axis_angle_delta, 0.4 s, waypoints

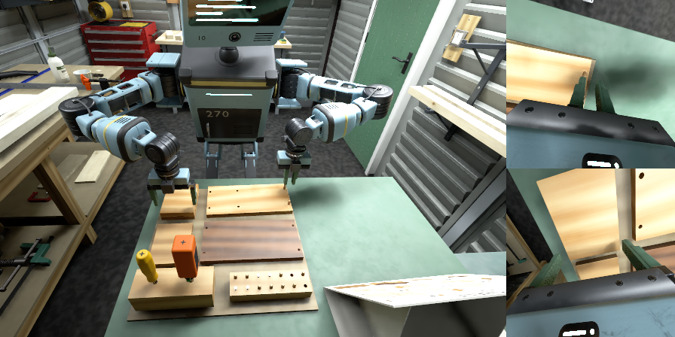R 487 -177 877, 0 1 -100, 0 100 1, 110. L 389 221 871, 1 0 -100, 0 100 0, 19. Base. Camera 1045 13 1461, -78 8 -63, 7 100 4

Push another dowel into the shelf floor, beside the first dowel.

right position: 0.0 0.0 0.0
left position: -0.1 0.1 -1.6; rotation: 0.42 0.90 -0.11 0.6
base: 0.0 0.0 0.0
